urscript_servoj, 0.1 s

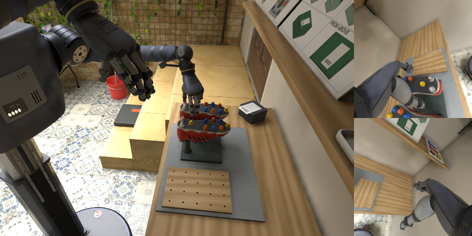R joints 120 10 -78 101 -95 102 -91, 437 53 613, 0 0 -100, 100 0 0, 96, tips 15 -12 123, 21 106 124, 4 106 125, -13 107 122, -28 104 102. L joints -22 63 29 101 93 -73 -48, 405 473 285, 0 0 -100, -72 69 0, 94, tips 15 7 124, 24 -103 125, 7 -101 125, -10 -40 66, -22 -39 60. Torso joints 875. Base. Camera 718 -269 843, -35 71 -61, 89 45 0
servoj([2.0914, 0.1763, -1.3533, 1.7554, -1.6574, 1.7841, -1.5858]) # right
rq_move(0) # right
set_thumb([0.015, -0.012, 0.123]) # right
set_index([0.021, 0.106, 0.124]) # right
set_middle([0.004, 0.106, 0.125]) # right
set_ring([-0.013, 0.107, 0.122]) # right
set_little([-0.028, 0.104, 0.102]) # right
servoj([-0.3791, 1.0982, 0.5094, 1.7635, 1.6245, -1.2826, -0.8417]) # left
rq_move(6) # left
set_thumb([0.015, 0.007, 0.124]) # left
set_index([0.024, -0.103, 0.125]) # left
set_middle([0.007, -0.101, 0.125]) # left
set_ring([-0.010, -0.040, 0.066]) # left
set_little([-0.022, -0.039, 0.060]) # left
set_torso([0.875])
set_base([0.000, 0.000, 0.0000])

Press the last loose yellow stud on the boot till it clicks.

servoj([2.0911, 0.1789, -1.3530, 1.7594, -1.6576, 1.7840, -1.5841]) # right
servoj([-0.4714, 1.0494, 0.6527, 1.9010, 1.5408, -1.2926, -0.6429]) # left
rq_move(0) # left
set_thumb([0.016, 0.012, 0.123]) # left
set_index([0.024, -0.106, 0.124]) # left
set_middle([0.007, -0.106, 0.125]) # left
set_ring([-0.010, -0.040, 0.065]) # left
set_little([-0.021, -0.039, 0.059]) # left
set_base([0.000, 0.000, 0.0003])
